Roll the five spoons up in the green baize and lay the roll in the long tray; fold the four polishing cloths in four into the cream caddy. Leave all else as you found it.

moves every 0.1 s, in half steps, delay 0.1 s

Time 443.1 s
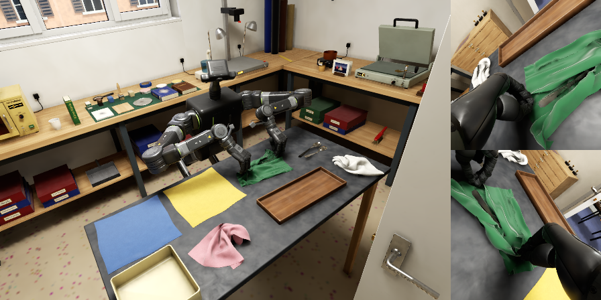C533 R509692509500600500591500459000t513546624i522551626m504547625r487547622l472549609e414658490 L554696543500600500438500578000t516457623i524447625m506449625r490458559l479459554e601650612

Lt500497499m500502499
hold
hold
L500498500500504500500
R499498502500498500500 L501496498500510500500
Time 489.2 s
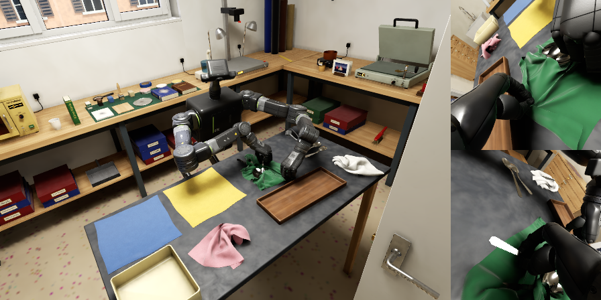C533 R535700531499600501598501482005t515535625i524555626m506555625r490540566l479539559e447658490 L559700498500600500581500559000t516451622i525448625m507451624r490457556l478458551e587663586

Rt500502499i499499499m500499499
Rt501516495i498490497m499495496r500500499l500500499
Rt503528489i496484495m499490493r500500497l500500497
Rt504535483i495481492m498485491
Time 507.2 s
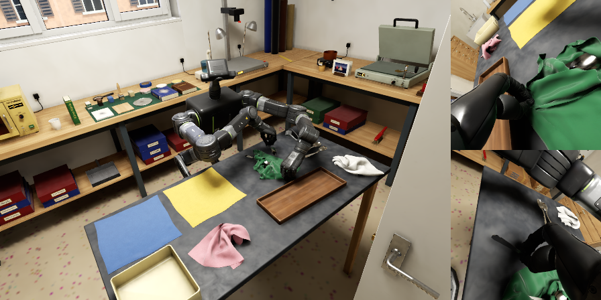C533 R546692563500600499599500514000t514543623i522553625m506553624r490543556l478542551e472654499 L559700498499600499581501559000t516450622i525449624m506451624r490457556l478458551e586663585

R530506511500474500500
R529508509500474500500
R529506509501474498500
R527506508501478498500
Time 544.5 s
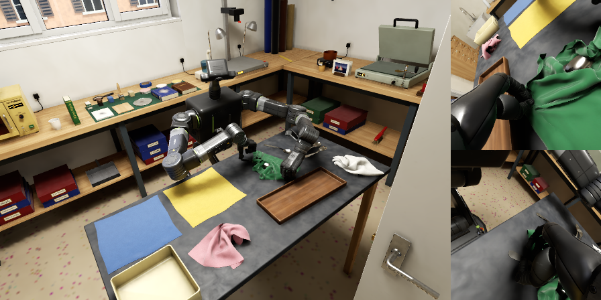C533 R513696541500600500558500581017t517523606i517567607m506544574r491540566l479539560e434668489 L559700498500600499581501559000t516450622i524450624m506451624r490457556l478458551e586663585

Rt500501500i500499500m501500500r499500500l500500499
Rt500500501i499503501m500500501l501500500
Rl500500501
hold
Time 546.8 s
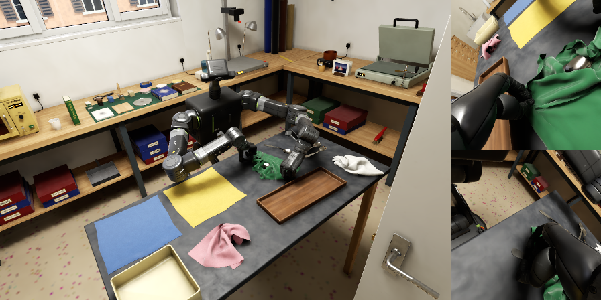C533 R513701541500600500558500581015t517526607i517568608m506544574r490540566l478539559e433671490 L559700498500600499581501559000t516450622i524450624m506451624r490457556l478458551e586663585

R502510501
R500508500
R500506500
hold
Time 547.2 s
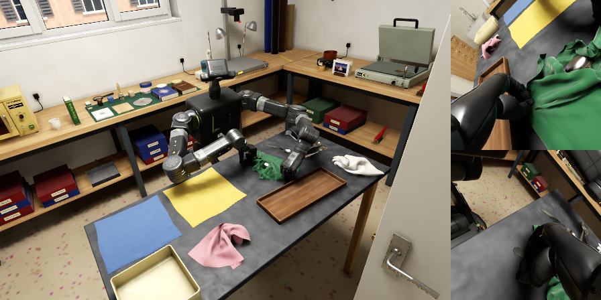C533 R513704541500600500558500581015t517526607i517568608m506544574r490540566l478539559e433672490 L559700498500600499581501559000t516450622i524450624m506451624r490457556l478458551e586663585

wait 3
R499500502
hold
R499502502
R500502500
R500502500
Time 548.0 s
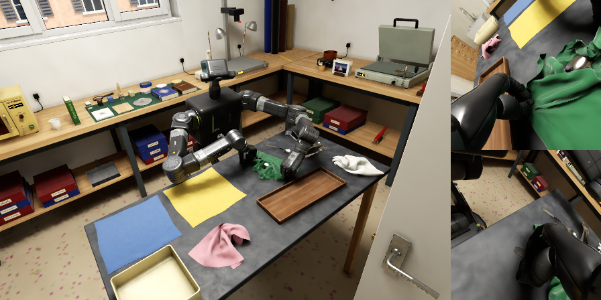C533 R513704541500600500558500581015t517526607i517568608m506544574r490540566l478539559e433673490 L559700498500600499581501559000t516450622i524450624m506451624r490457556l478458551e586663585

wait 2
Rt500501500i500499500
Rt501505500i501495500
hold
Ri500495500
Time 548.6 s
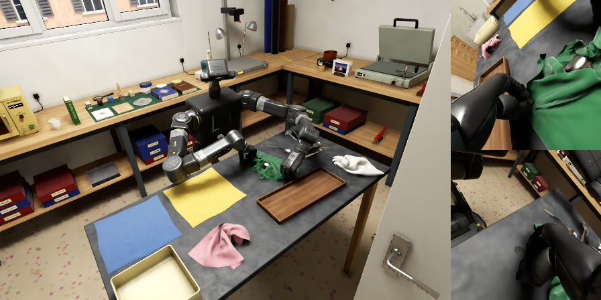C533 R513705541500600500558500581014t517527607i517567608m506544574r490540566l478539559e433673490 L559700498500600499581501559000t516450622i524450624m506451624r490457556l478458551e586663585

Rt500502500i500495500
Ri500495500
Rt500502500i501495500
Rt500503500i501495500
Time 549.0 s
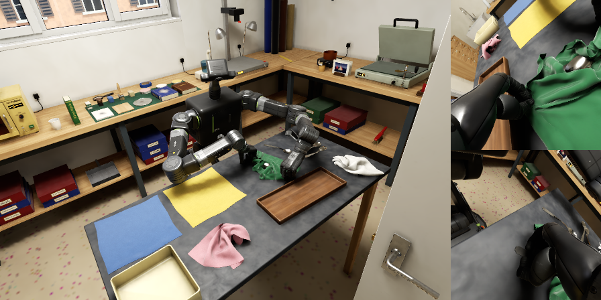C533 R513705541500600500558500581006t518531607i518561608m506544574r490540566l478539559e433673490 L559700498500600499581501559000t516450622i524450624m506451624r490457556l478458551e586663585

Rt500504500i501495500
R501500503t500500499i500499499
Rt500502498i500497498m500500498r500500499l501500499
R500502500i500497497m500500497r500500497l501500497
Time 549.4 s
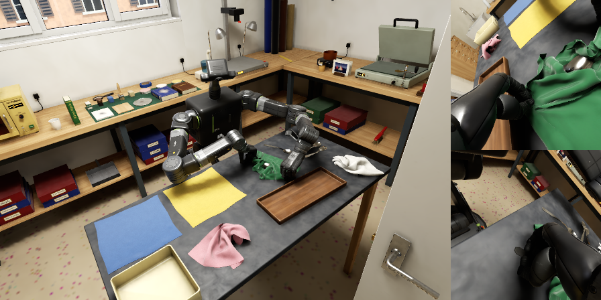C533 R513705541500600500558500581003t517532607i519558609m506544574r490540566l478539559e433673490 L559700498500600499581501559000t516450622i524450624m506451624r490457556l478458551e586663585

Rt501505498i501496498
Rm500500497r500500497
Rt500503499m500500497r500501497l500501498
Rm500500497
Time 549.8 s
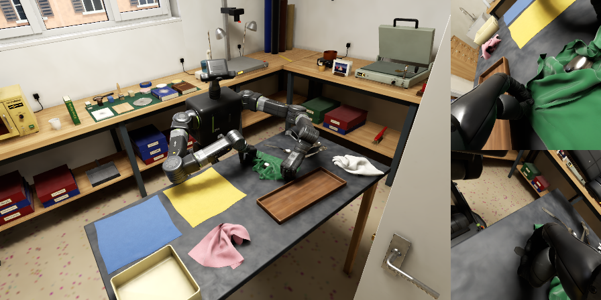C533 R513705541500600500558500581003t518533606i519557607m506544571r490540563l479539557e433673490 L559700498500600499581501559000t516450622i524450624m506451624r490457556l478458551e586663585

Rm500500497l500501498
hold
hold
R499500502
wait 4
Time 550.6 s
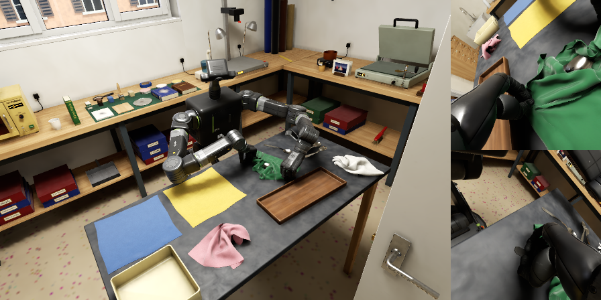C533 R513705541500600500558500581002t518533606i519557608m506544567r490541560l478541554e433673490 L559700498500600499581501559000t516450622i524450624m506451624r490457556l478458551e586663585

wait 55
Rt501503498i500496499
Rm500500501l501499501
Rm500500502r500500501
hold
Rr500500501l500500501
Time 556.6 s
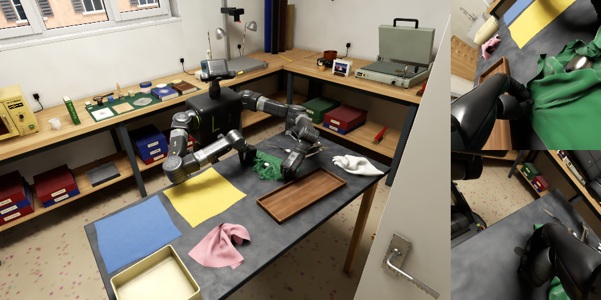C533 R513704541500600500558500581002t518533606i518557608m506544568r490541561l479540555e433673490 L559700498500600499581501559000t516450622i524450624m506451624r490457556l478458551e586663585

Rt500503498m500500501r500500501
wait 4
R499498502
hold
R500500500
R500498500
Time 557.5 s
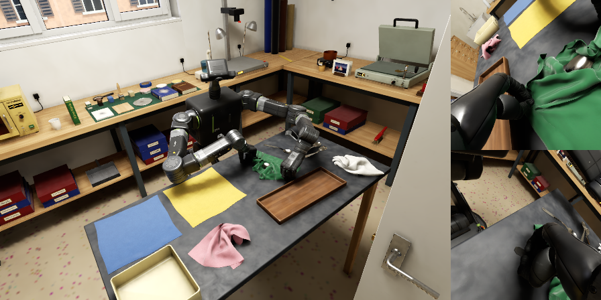C533 R513704541500600500558500581002t518534606i518557608m506544569r490541562l478540556e433673490 L559700498500600499581501559000t516450622i524450624m506451624r490457556l478458551e586663585

R498494499
R496492500501502498500
R496490500
R496490500
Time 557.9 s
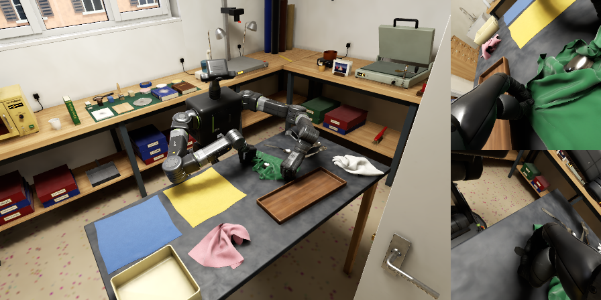C533 R513704541500600500558500581002t518534606i518557608m506544569r490541562l478540556e432673490 L559700498500600499581501559000t516450622i524450624m506451624r490457556l478458551e586663585

R496490500
R496492500
R494492500
R492494499
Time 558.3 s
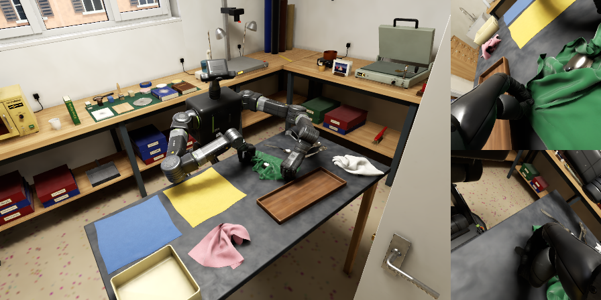C533 R512702541500600500559499581002t518534606i518557608m506544569r490541562l478540556e431672490 L559700498500600499581501559000t516450622i524450624m506451624r490457556l478458551e586663585

R490496498500498500500
R488498498
R488498498500498500500
R489498496500498500500
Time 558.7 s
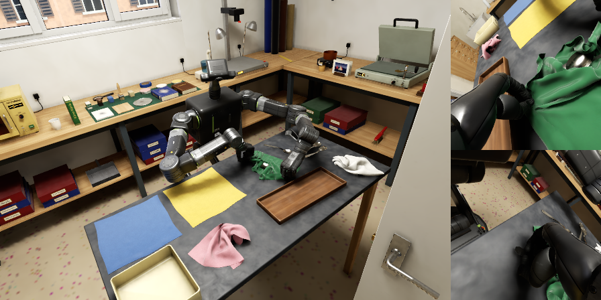C533 R510702540500600500558499581002t518534606i518557608m506544569r490541562l478540556e430672490 L559700498500600499581501559000t516450622i524450624m506451624r490457556l478458551e586663585

R489498496
R488498498500498500500
R488498498
R488498498500498500500
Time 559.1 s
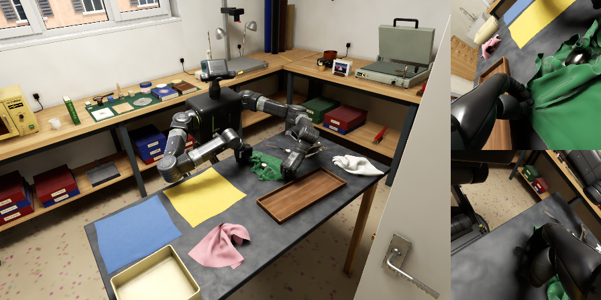C533 R508701540500600500557499582002t518534606i518557608m506544569r490541562l478540556e427672490 L559700498500600499581501559000t516450622i524450624m506451624r490457556l478458551e586663585

R489498496500498500500
R488498498
R488498498500498500500
R488498498
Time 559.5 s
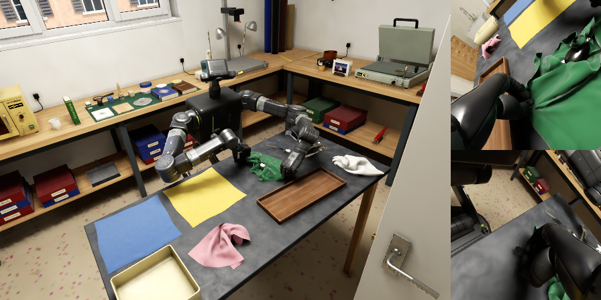C533 R505701539501600500556499583002t518534606i518557608m506544569r490541562l478540556e425672490 L559700498500600499581501559000t516450622i524450624m506451624r490457556l478458551e586663585

R489498496498498499500
R489498496498498499500
R488498498500496500500
R488498498
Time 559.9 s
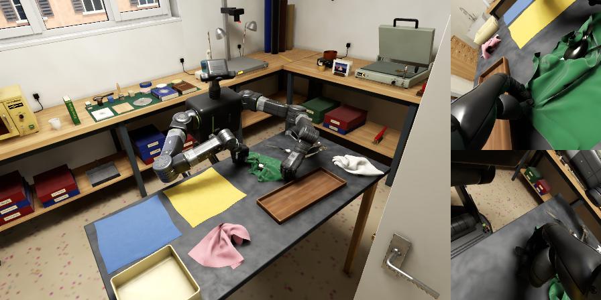C533 R503701538501600500555500584002t518534606i518557608m506544569r490541562l478540556e422672490 L559700498500600499581501559000t516450622i524450624m506451624r490457556l478458551e586663585

R488498498
R488498498500498500500
R488498498
R489498496
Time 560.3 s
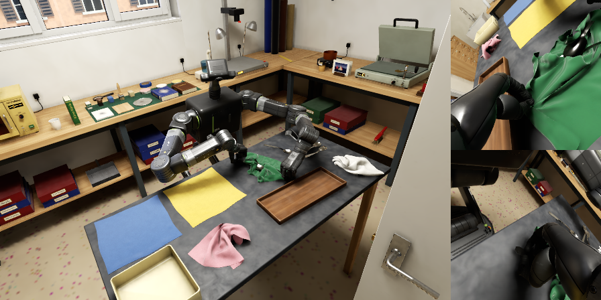C533 R501701537501600500554499584002t518534606i518557608m506544569r490541562l478540556e420672491 L559700498500600499581501559000t516450622i524450624m506451624r490457556l478458551e586663585

R489498496499498502500t500502499i501495497
R488498498
R488498498500498500500
R485498499500498500500
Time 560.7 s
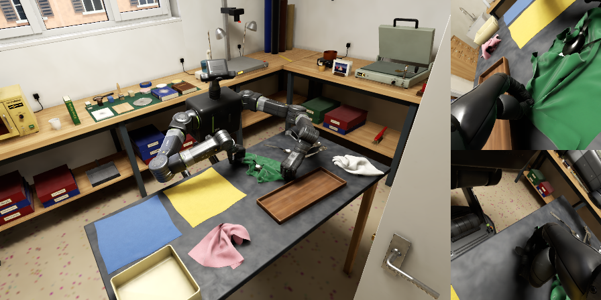C533 R498701536500600500553500585002t518534606i518557608m506544569r490541562l478540556e417671491 L559700498500600500581501559000t516450622i524450624m506451624r490457556l478458551e586663585

R485498499500498500500
R488496498500498500500
R491498496500498500500
R491498496
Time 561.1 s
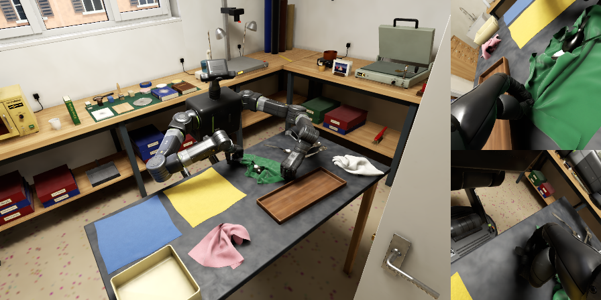C533 R496701536500600500551500586002t518534606i518557608m506544569r490541562l478540556e415671491 L559700498500600499581501559000t516450622i524450624m506451624r490457556l478458551e586663585

R490498498500498500500
hold
R496498500
hold
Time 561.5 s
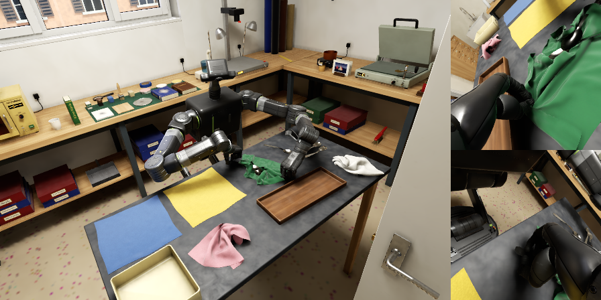C533 R494701535500600500550499586002t518534606i518557608m506544569r490541562l478540556e413671492 L559700497500600499581501559000t516450622i524450624m506451624r490457556l478458551e586663585

hold
hold
hold
hold
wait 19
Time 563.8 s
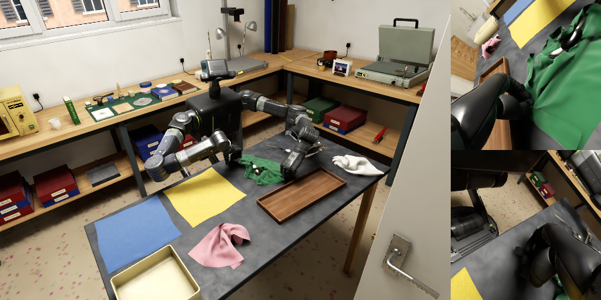C533 R494701535500600500550499586002t518534606i518557608m506544569r490541562l478540556e413671492 L559700497500600499581501559000t516450622i524450624m506451624r490457556l478458551e586663585

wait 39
L503510503
L501506503t502485492i497505497m499505496r500501501l501501501
L500498504t500510501i499489501m501487501r500501504l501502505
L500490504t500529503i501479502m500474502r500504507
R502498501 L498480506t499534504i500476501m500477502r500502508
L495470507t499531502i499477499m500481501
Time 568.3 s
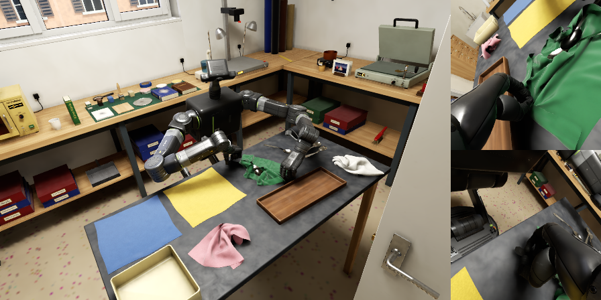C533 R494701535500600500550499586002t518534606i518557608m506544569r490541562l478540556e413671492 L559700498500600500581500559013t516464623i524436626m507435625r490459561l479460555e587662585

L491468512500498500500t499515500i499490499l500500502
R501500503 L487470517500494500500t500505500i500498500r500500502
L480472525500488500500t500500501i500502501
R502500501 L471474532500484500500t500499500l500500502
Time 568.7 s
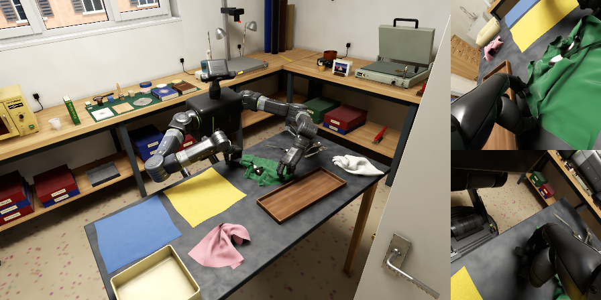C533 R494701535500600500550500586002t518534606i518557608m506544569r490541562l478540556e413671492 L558695499500600500580500560048t515485624i524421625m507423625r490460565l479460557e588660587

R502500501 L466476540500482500500
R502500501 L460478543500480500500e523482536
L460478545500478500500l500501501
R502498501 L458478544500478500500
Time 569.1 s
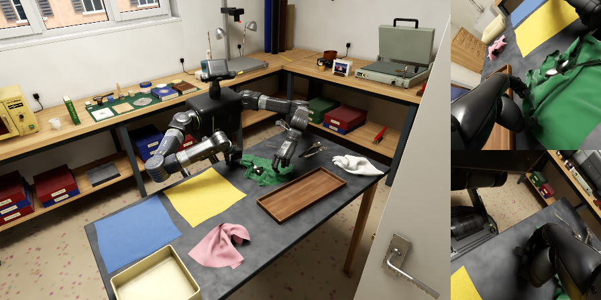C533 R495701534500600500550500586002t518534606i518557608m506544569r490541562l478540556e413671492 L551690507501600500571499571046t515484624i523423626m507423625r490460566l478460559e593657595

L459480542500480500500
R504500501 L457484539500480500500l501500500
L459488536500482500500
R502500501 L459494534499484502500
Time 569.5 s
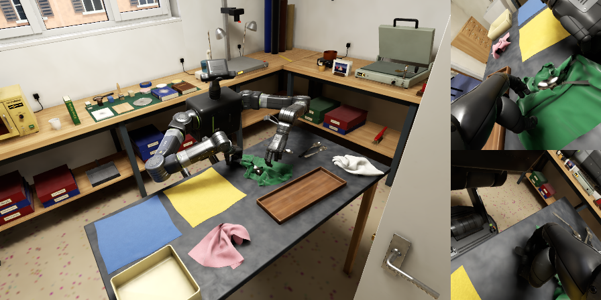C533 R495701534500600500550500586002t518534606i518557608m506544569r490541562l478540556e414671492 L542686515501600500560499580046t515484624i523423626m507423625r490460566l479461560e596654600

L462498528501486503500
L466502523502490501500e501488503
L475502514500494500500
L483502511500496500500
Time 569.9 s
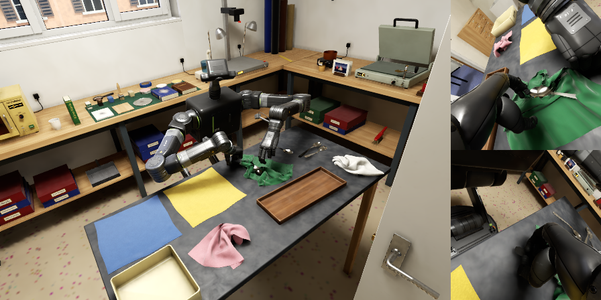C533 R495701534500600500550500586002t518534606i518557608m506544569r490541562l478540556e414672492 L536686520500600500553500585046t515484624i523423626m507423625r490460566l479461560e596652600

R501498503
hold
hold
hold
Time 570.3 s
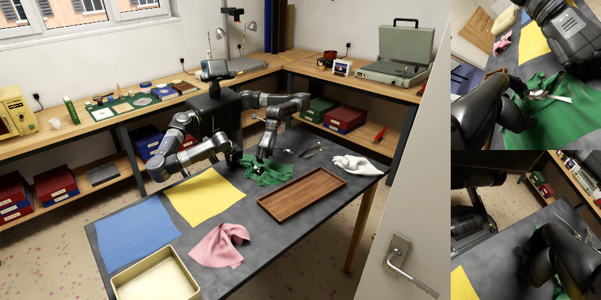C533 R496701534500600500550500586002t518534606i518557608m506544569r490541562l478540556e414672492 L534687521500600500552499586046t515484624i523423626m507423625r490460566l479461560e596651600

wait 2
L497500501
L492502499
L486506497
L481508495
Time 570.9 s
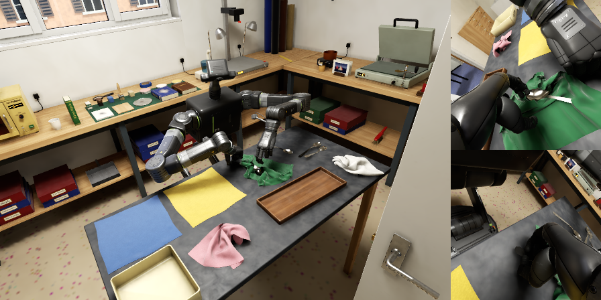C533 R496701534500600500550500586002t518534606i518557608m506544569r490541562l478540556e414672492 L533687521500600500552499586046t515484624i523423626m507423625r490460566l479461560e596652600

L476512491
L472514489
L472516489
L475516493
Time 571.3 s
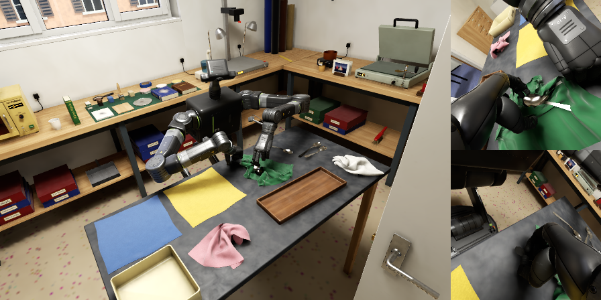C533 R496701534500600500550500586002t518534606i518557608m506544569r490541562l478540556e414672492 L528690518500600501552499586046t515484624i523423626m507423625r490460566l479461560e593653595

L481516495
L488516498
L496516500
L499516502
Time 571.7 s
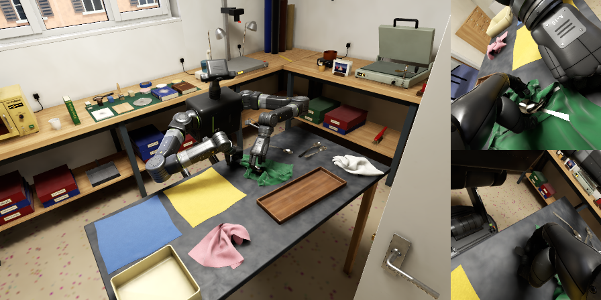C533 R495701534500600500550500586002t518534606i518557608m506544569r490541562l478540556e414672492 L525693517500600501552499586046t515484624i523423626m507423625r490460566l479461560e592654593

L499516502
L499514502
L499510502
hold
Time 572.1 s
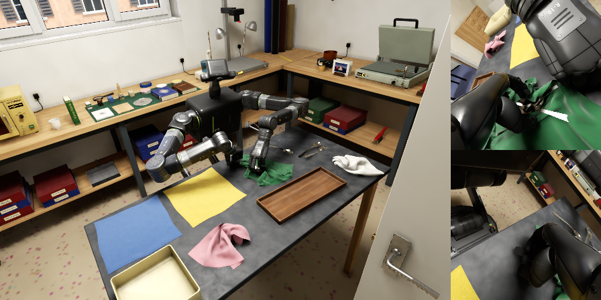C533 R496701534500600500550499586002t518534606i518557608m506544569r490541562l478540556e414672492 L525696517500600501552499586046t515484624i523423626m507423625r490460566l479461560e592656593

L501500503
hold
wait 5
L499500502
hold
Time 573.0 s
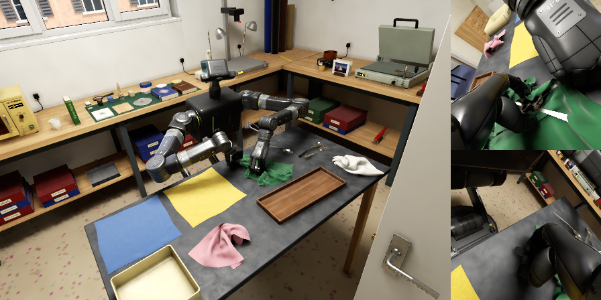C533 R496701534500600500550499586002t518534606i518557608m506544569r490541562l478540556e414672492 L525697517500600500552499586046t515484624i523423626m507423625r490460566l479461560e592656593

L499502502
L501502503
L500504504
Rt499502499i501495497 L500504504
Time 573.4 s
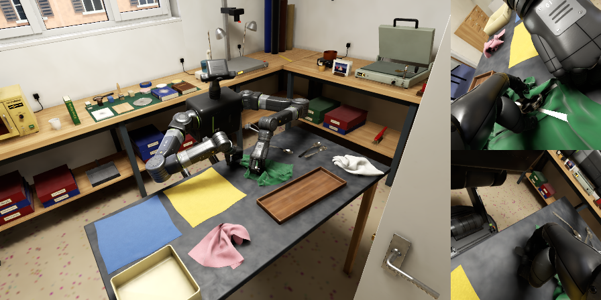C533 R495701534500600500550499586002t518534606i518557608m506544569r490541562l478540556e414672492 L525698517500600500552499586046t515484624i523423626m507423625r490460566l479461560e592657593

L499506502
L499506502
L499506502
hold
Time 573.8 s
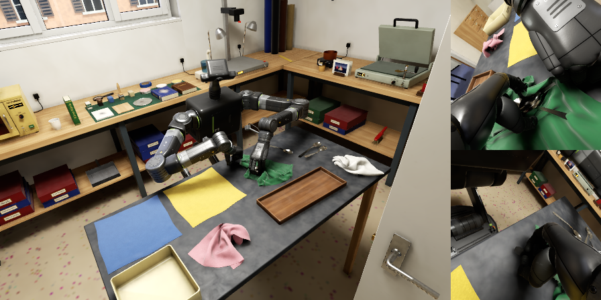C533 R495701534500600500550499586002t518533607i519557608m506544569r490541562l478540556e414672492 L525699517500600500552499586046t515484624i523423626m507423625r490460566l479461560e592658593

L501502503
L501502503
hold
hold
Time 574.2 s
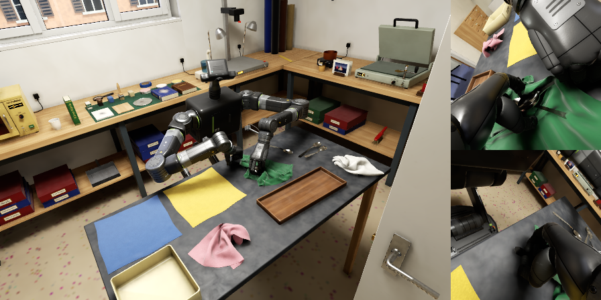C533 R495701534500600500550499586002t518533607i519556607m506544569r490541562l478540556e414672492 L525700517500600500552500586046t515484624i523423626m507423625r490460566l479461560e592658593

Lm499499501
Li500501500
Lt500495500i500505500m500504501
hold
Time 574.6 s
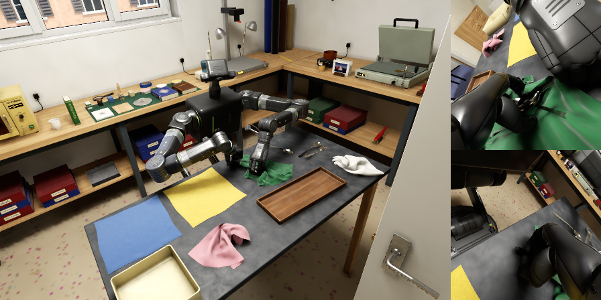C533 R495701534500600500550499586002t518533607i519556607m506544569r490541562l478540556e414672492 L525700517500600500552500586045t515484624i523424626m506423625r490460566l479461560e592658593

Lt500495500i500505500m500505500
Lt500496500i500506500m500505500
Lt500496500i500506500m500505500
Lt500496500i500506500m500505500
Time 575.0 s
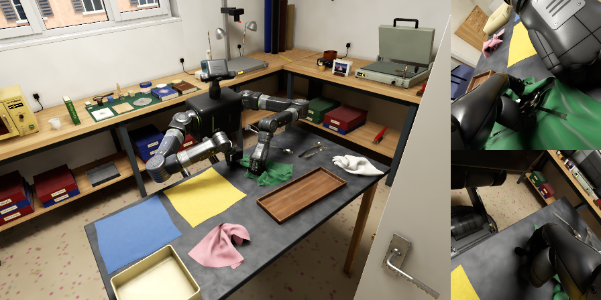C533 R495701534500600500550499586002t517533607i519556607m506544569r490541562l478540556e414672492 L525700517500600500552500586034t515479624i524430626m506428625r490460566l479461560e592658593

Lt500496500i500506500m500505500
Lt500496500i500506500m500505500
Lt500495500i500506500
Lt500495500i500507500m500504501
